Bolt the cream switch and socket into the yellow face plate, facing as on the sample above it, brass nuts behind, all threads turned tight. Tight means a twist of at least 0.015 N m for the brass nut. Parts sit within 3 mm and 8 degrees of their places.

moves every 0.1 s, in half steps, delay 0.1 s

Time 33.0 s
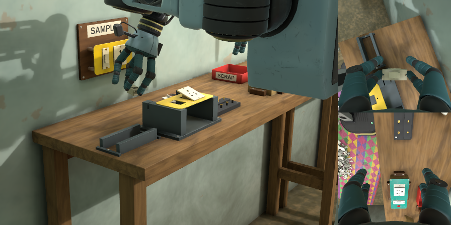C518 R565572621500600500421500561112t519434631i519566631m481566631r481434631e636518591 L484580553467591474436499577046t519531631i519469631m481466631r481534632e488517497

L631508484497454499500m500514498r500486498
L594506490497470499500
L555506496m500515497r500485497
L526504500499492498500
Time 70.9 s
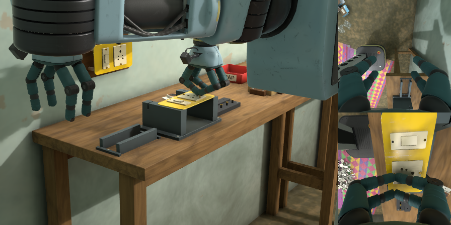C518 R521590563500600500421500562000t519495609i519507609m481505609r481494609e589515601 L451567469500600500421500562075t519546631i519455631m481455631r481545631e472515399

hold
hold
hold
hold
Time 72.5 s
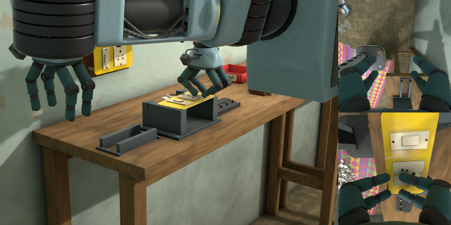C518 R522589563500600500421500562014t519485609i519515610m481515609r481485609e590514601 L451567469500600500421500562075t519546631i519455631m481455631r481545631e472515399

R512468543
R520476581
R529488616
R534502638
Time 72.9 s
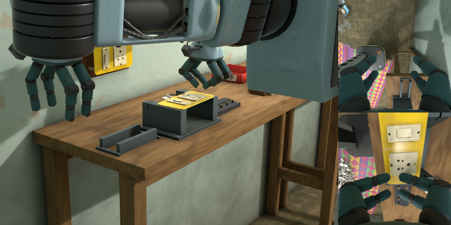C518 R523585571500600500421500562014t519485609i519515610m481515609r481485609e597514601 L451567469500600500421500562075t519546631i519455631m481455631r481545631e471515399

R539526638
R542558621e520510500
R541582593
R535584565
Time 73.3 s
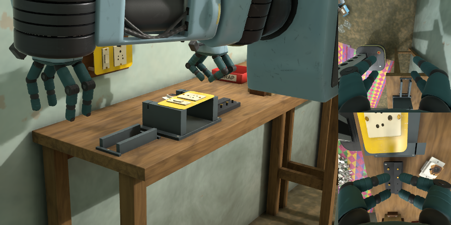C518 R529590592500600499421501562014t519485609i519515610m481515609r481485609e606516601 L451567469500600500421500562075t519546631i519455631m481455631r481545631e472515399

R527570541
R516544521
hold
hold
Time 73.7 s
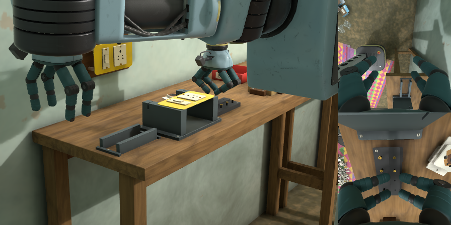C518 R532600598500600500421500562014t519485609i519515610m481515609r481485609e607519601 L451567469500600500421500562075t519546631i519455631m481455631r481545631e472515398

hold
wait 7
R500502500
hold
hold
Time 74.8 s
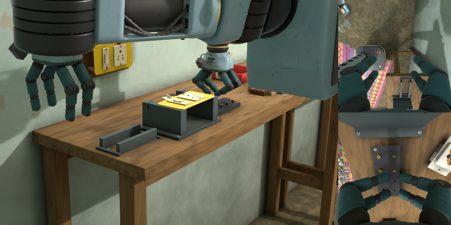C518 R533600598500600500421500562014t519485609i519515610m481515609r481485609e606519601 L451567469500600500421500562075t519546631i519455631m481455631r481545631e472515399

hold
R503514501
R503524501
R503530501501498502500
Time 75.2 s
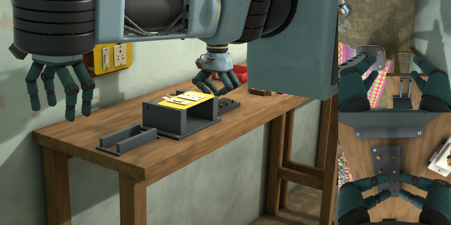C518 R532602598500600500421500562014t519485609i519515610m481515609r481485609e606519601 L451567469500600500421500562075t519546631i519455631m481455631r481545631e472515399

R503526501
hold
R503510501
hold
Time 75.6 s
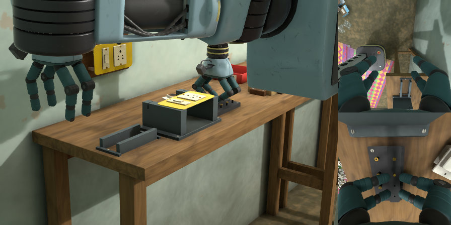C518 R533605598500600500421499561014t519485609i519515610m481515609r481485609e605520601 L451567469500600500421500562075t519546631i519455631m481455631r481545631e472515399

hold
hold
Rt500505500i500494500m500495500r500505500
hold
Rt500505500m500495500r500505500
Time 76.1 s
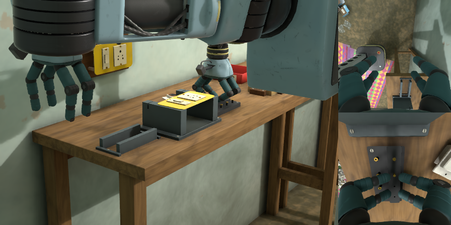C518 R532605598500600501421499561006t519489609i519511610m481511609r481489609e605520601 L451567469500600500421500562075t519546631i519455631m481455631r481545631e472515399

Rt500505500i500494500m500495500r500505500
Rt500505500i500494500m500495500r500505500
Rt500505500m500495500r500505500
Rt500501499i500498498m500498499r500502499
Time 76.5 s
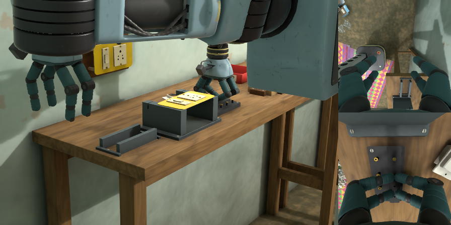C518 R532605598500600501421499561000t519494610i519506610m481507610r481493610e605520601 L451567469500600500421500562075t519546631i519455631m481455631r481545631e472515399

Rt500502498i500496497m500497497r500503497
Ri500496496
Rt500504498i500495497m500495497r500505497
Ri500494496m500495497r500505497
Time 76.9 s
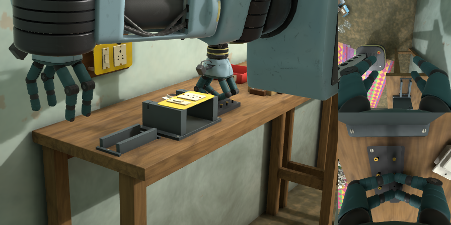C518 R532605598500600500421499561000t519493609i519506609m481506608r481494608e605520601 L451567469500600500421500562075t519546631i519455631m481455631r481545631e472515399

Rt500505497m500494496r500506496
R503502501i500493495
R503494501t500505496i500492494m500493495r500506495
R503482501i500491494r500507495
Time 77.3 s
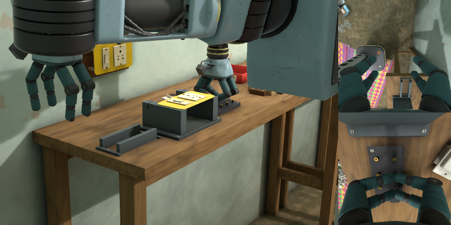C518 R532604598500600501421499561000t519494609i519506609m481506608r481494608e606520601 L451567469500600500421500562075t519546631i519455631m481455631r481545631e472515399

R501466502t500506495i500491493
R499450498m500492494r500508494
R488424481t500507495i500490492
R472406460
